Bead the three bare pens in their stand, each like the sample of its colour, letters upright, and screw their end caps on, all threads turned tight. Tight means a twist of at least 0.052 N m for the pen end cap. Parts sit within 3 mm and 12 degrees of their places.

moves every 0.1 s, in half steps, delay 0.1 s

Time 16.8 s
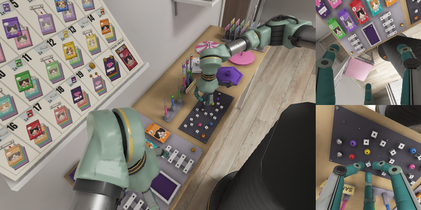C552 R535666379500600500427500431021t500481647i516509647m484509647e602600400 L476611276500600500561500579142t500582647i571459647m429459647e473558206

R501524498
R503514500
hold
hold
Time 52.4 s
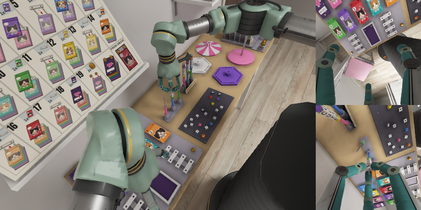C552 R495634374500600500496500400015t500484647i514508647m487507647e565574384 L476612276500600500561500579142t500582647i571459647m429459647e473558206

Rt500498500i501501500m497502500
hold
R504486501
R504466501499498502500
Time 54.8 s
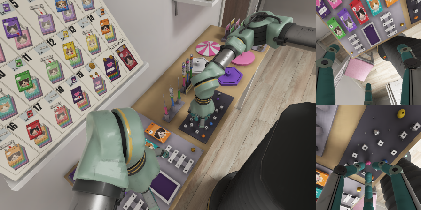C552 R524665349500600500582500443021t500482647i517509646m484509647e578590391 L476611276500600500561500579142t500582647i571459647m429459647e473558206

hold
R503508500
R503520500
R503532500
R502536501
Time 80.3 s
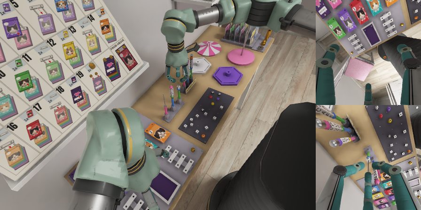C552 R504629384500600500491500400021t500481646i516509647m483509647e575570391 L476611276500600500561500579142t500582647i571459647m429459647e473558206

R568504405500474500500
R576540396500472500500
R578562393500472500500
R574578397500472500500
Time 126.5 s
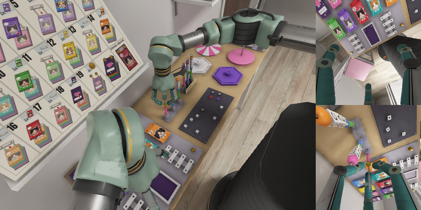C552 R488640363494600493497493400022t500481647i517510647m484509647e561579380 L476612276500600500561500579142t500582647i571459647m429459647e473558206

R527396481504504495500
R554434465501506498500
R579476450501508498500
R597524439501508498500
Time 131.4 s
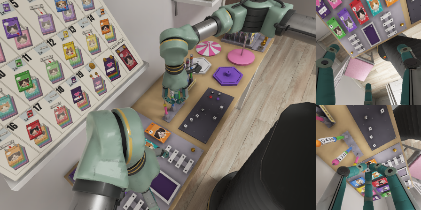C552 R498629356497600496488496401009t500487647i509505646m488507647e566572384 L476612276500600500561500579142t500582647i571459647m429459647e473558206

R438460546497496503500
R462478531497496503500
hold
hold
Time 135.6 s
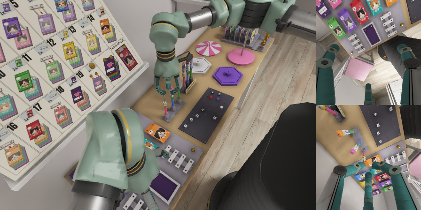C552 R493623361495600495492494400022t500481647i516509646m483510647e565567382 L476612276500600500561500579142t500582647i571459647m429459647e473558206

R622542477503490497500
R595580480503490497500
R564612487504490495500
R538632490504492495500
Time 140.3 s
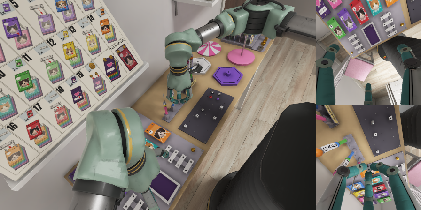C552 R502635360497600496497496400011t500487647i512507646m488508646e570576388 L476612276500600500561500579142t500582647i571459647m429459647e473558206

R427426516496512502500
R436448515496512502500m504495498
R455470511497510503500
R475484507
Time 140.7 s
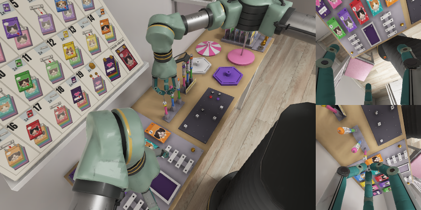C552 R490624362496600494491494401011t500487647i512507646m488507647e562568380 L476612276500600500561500579142t500582647i571459647m429459647e473558206

hold
hold
hold
hold
R502510501501500498500
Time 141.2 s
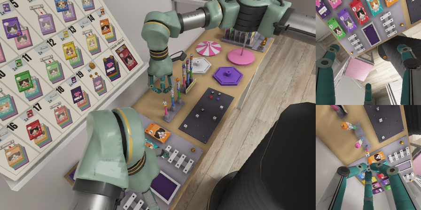C552 R487623363495600494489494401011t500487647i512507646m488507647e560567378 L476611276500600500561500579142t500582647i571459647m429459647e473558206

R502520504504500495500
R502528504
R503530503
R504538501
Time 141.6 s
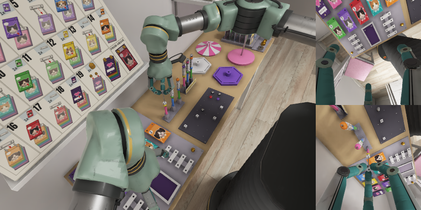C552 R487625363497600495489495401011t500487647i512507646m488507647e559568377 L476611276500600500561500579142t500582647i571459647m429459647e473558206

R504550501499500502500
R506562500496500505500
R506564500492500506500
R506552500
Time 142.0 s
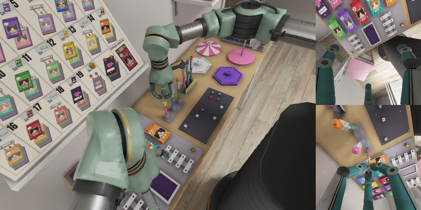C552 R487633363497600495489495401011t500487647i512507646m488507647e559573378 L476611276500600500561500579142t500582647i571459647m429459647e473558206

R503536500
R503518500497500503500
hold
hold
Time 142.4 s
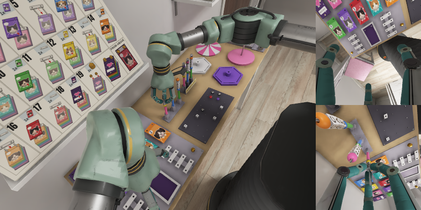C552 R487640363494600492489492401011t500487647i512507646m488507647e561578379 L476612276500600500561500579142t500582647i571459647m429459647e473558206

hold
Rt500504498i498498499m504497498
Rt500501500i499499500m501499500
Rt500499500i501500500m499500500
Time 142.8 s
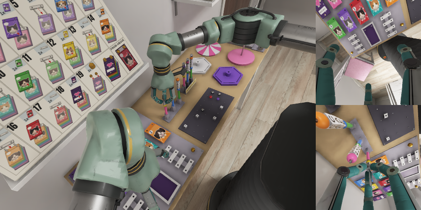C552 R487640363494599492489491401011t500487647i512507646m488507647e561579379 L476611276500600500561500579142t500582647i571459647m429459647e473558206

Rt500498500i502501500m498501500
Rt500497500i503502500m497501500
Rt500496500i503502500m497502500
Ri502501500
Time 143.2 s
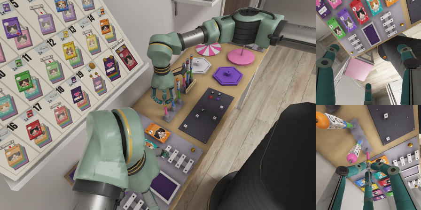C552 R487640363494599492489491401016t500484647i514508646m485508647e561579379 L476612276500600500561500579142t500582647i571459647m429459647e473558206

Ri501501500
R503494500i501501500
R504476498504500498500
R504452498505500497500m500500499
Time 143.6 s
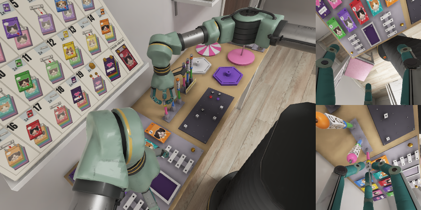C552 R487640363494599492489491401021t500482647i515509646m484510647e561579379 L476612276500600500561500579142t500582647i571459647m429459647e473558206

R507422498507500495500
R515402498507502495500
R544410496
R576432492500502500500
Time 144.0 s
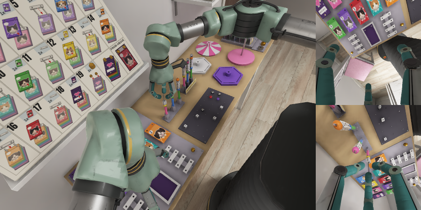C552 R488631363496600495489495401021t500482647i516509646m484510646e560572378 L476612276500600500561500579142t500582647i571459647m429459647e473558206

R611462489
R634482487500500500500
R648498483
R652510482501500496500
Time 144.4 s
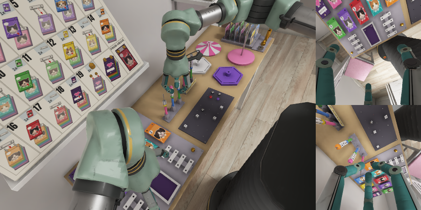C552 R504623361496600496488496401021t500482647i516509646m484510646e571567387 L476611276500600500561500579142t500582647i571459647m429459647e473558206

R650526480501502496500
R645542481
R632568483503502497500
R615590487
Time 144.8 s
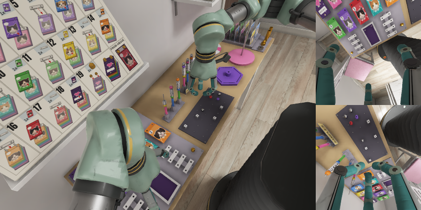C552 R526627358497600497488497401021t500482647i516509646m484510646e586569397 L476611276500600500561500579142t500582647i571459647m429459647e473558206

R590614489503500497500
R566628492501500496500
R543636493
R525632496503500497500
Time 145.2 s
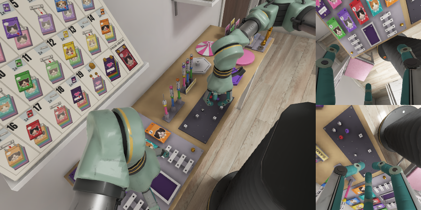C552 R540645356498600498487498401021t500482647i516509646m484510646e595580401 L477611276500600500561500579142t500582647i571459647m429459647e473558206

R514614496
R508588497504502498500
R504554498
hold
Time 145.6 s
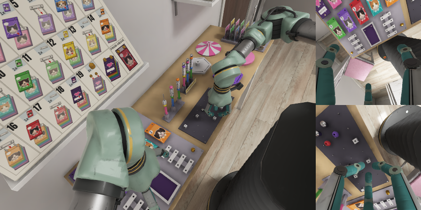C552 R542662356500600500487500401021t500482647i516509646m484510646e596592400 L476611276500600500561500579142t500582647i571459647m429459647e473558206

R501508498500500500500
hold
hold
hold
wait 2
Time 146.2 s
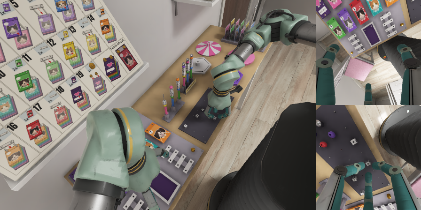C552 R542665356500600500487500401021t500482647i516509646m484510646e596594399 L476611276500600500561500579142t500582647i571459647m429459647e473558206

R500498500
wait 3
R502508501
R502520501
R503532500
R503536500
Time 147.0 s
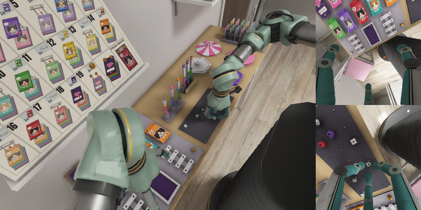C552 R542666356500600500487500401021t500482647i516509646m484510646e596595399 L476611276500600500561500579142t500582647i571459647m429459647e473558206

R503532500
R501524498
hold
hold
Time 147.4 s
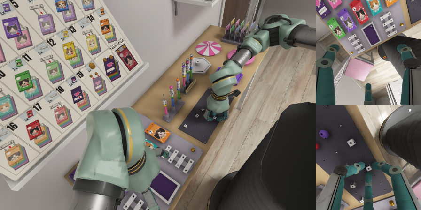C552 R542672356500600500487500401021t500482647i516509646m484510646e596598398 L476611276500600500561500579142t500582647i571459647m429459647e473558206

R503500500
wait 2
Rt500506499i497498500m503498500
Rt500506500
Ri496498500m504498500
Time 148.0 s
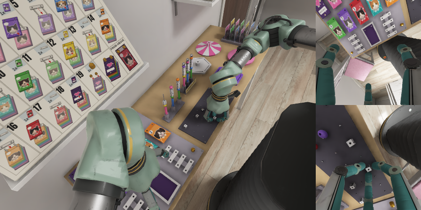C552 R542672356500600500487500401017t500485646i515509646m485509646e596598398 L476611276500600500561500579142t500582647i571459647m429459647e473558206

Rt500504500i496498500m504498500
Rt500505500i496498500m504498500
Rt500502499i499499499m501499499
Rt500504498i495497497m505496497
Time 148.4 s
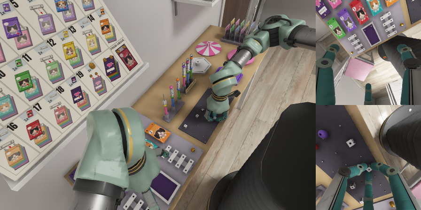C552 R542672356500600500487500401011t500488647i512507647m487508647e596598398 L476611276500600500561500579142t500582647i571459647m429459647e473558206

Rt500505497i493496496m507496496
R501488498t500506497m508496496
R500468500
R489436501499500502500
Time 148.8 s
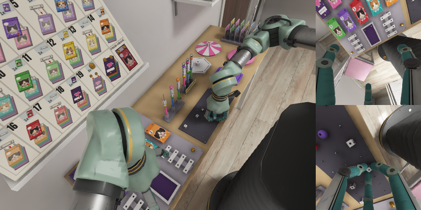C552 R542672356500600500487500401010t500489646i512507646m488507646e596598398 L476612276500600500561500579142t500582647i571459647m429459647e473558206

R473406503
R452388506497500503500
R434380506
R417382510496500502500
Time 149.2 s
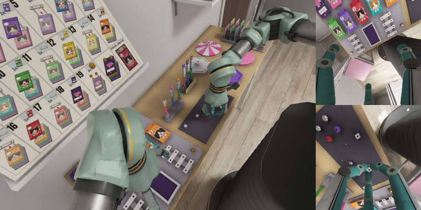C552 R537658357499600499487499401010t500489646i512507646m488507646e594592399 L477611276500600500561500579142t500582647i571459647m429459647e473558206

R404386509496500502500
R396392510
R389398511497500503500
R385404513497500503500
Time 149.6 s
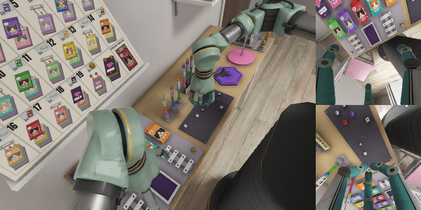C552 R522641359499600497486497401010t500489646i512507646m488507646e585581397 L476612276500600500561500579142t500582647i571459647m429459647e473558206

R379412513497500503500t500505498i492497497
R376422514497500503500
R376436514496500505500
R387452513
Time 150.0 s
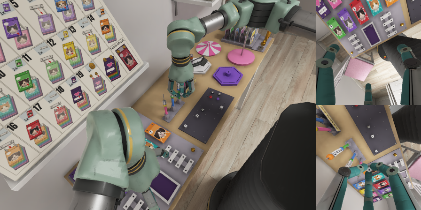C552 R503628361498600496487495401010t500489646i512507647m488507646e573571389 L476611276500600500561500579142t500582647i571459647m429459647e473558206

R407468512498502506500
R437480508
R465488506
R486494504
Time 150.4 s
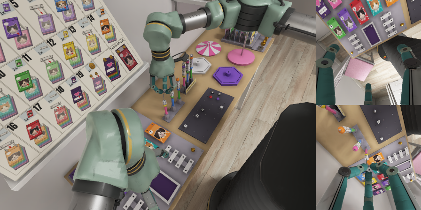C552 R488623363496600494486494401010t500489646i512507647m488507646e561567379 L476612276500600500561500579142t500582647i571459647m429459647e473558206

hold
hold
hold
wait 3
R506498500
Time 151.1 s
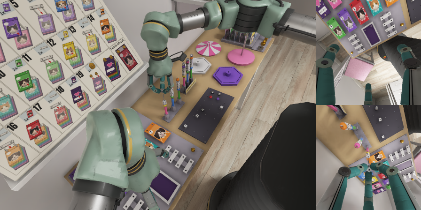C552 R487623363495600494486494401010t500489646i512507647m488507646e560567378 L476612276500600500561500579142t500582647i571459647m429459647e473558206

hold
hold
Ri491497496
hold
hold
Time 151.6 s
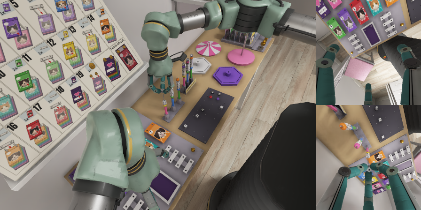C552 R487623363495600494486494401010t500489646i512507647m488507646e560567378 L476612276500600500561500579142t500582647i571459647m429459647e473558206

R504510501503510497500
R503520503504518495500
R503528503504520495500
R502528501
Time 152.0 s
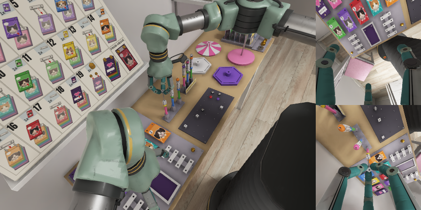C552 R487625363496600496481495402010t500489646i512507647m488507646e560568378 L476611276500600500561500579142t500582647i571459647m429459647e473558206

R503532500
R503540500
R504546501497500503500
R506546502493500505500
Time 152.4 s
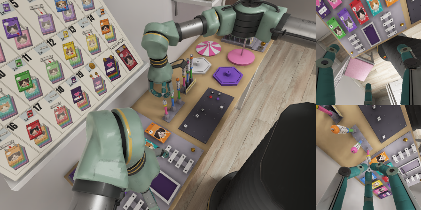C552 R487631363497600496476496403010t500489646i512507647m488507646e559571377 L476612276500600500561500579142t500582647i571459647m429459647e473558206

R506538502492500506500
R504528501
R504516501496500505500
hold
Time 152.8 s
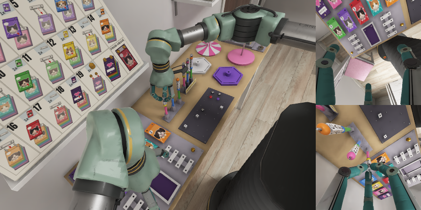C552 R487637364495600493477492403010t500489646i512507647m488507646e560576379 L476611276500600500561500579142t500582647i571459647m429459647e473558206

hold
hold
Rt500504498m507497497
hold
Rt500503499i493498497m505498498
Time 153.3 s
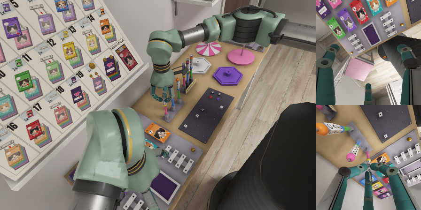C552 R487638364494600493477491403010t500489646i512507647m488507646e561577380 L476611276500600500561500579142t500582647i571459647m429459647e473558206

Rt500501499i498499499m502499499
Rt500499500i501500500m499500500
Rt500498500i502501500m498501500
Rt500497500i503502500m498502500
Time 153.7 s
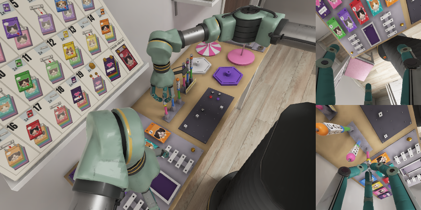C552 R487638364494600492477491403011t500488647i512508647m487508647e561577380 L476611276500600500561500579142t500582647i571459647m429459647e473558206

Rt500496500i504502500m497502500
Rt500495500
Rt500496500i502501500m499500500
hold
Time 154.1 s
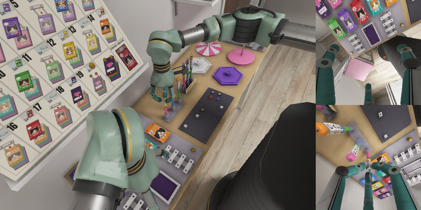C552 R487638364494600492477491403018t500485647i515509647m484510647e561577380 L476612276500600500561500579142t500582647i571459647m429459647e473558206

hold
R504494498
R504478498504500495500
R504456498508500494500
R507432498
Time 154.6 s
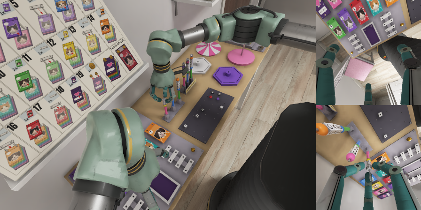C552 R487637364494600493477492403021t500482647i517510647m484509647e561577379 L476612276500600500561500579142t500582647i571459647m429459647e473558206

R517416499
R545424497501502498500
R578444496499502502500
R607472496
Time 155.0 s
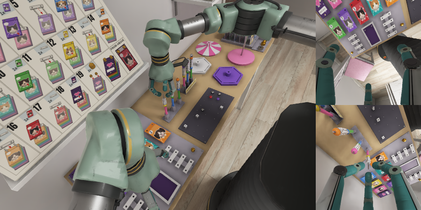C552 R489626363496600496476495403021t500482647i517510647m484509647e561569379 L476612276500600500561500579142t500582647i571459647m429459647e473558206

R627496495500502500500
R631524493500502497500
R626550493501504496500
R604580493501504496500
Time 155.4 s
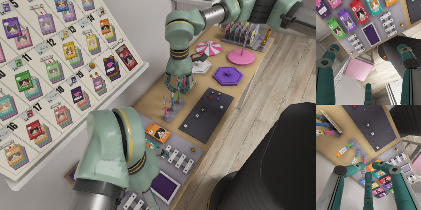C552 R504624362496600496475495403021t500482647i517510647m484509647e575568390 L476611276500600500561500579142t500582647i571459647m429459647e473558206

R583604493503504497500
R558622495503502497500
R538630496503502497500
R524630497503502497500
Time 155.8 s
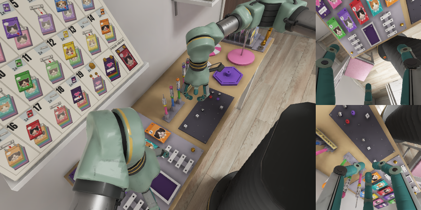C552 R520639361497600497473497404021t500482647i517510647m484509647e584578396 L476611276500600500561500579142t500582647i571459647m429459647e473558206

R514622496503502497500
R507602498503502497500
R504580498504502498500
R503548500
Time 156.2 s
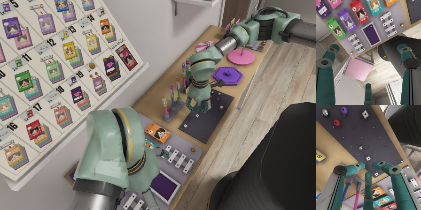C552 R523658361499600499472499404021t500482647i517510647m484509647e585590395 L476612276500600500561500579142t500582647i571459647m429459647e473558206

hold
R503508500
hold
hold
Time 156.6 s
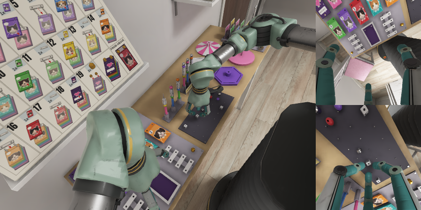C552 R523665361500600500471500404021t500482647i517510647m484509647e584593394 L476611276500600500561500579142t500582647i571459647m429459647e473558206

hold
R503506500
R503514500
R503526500
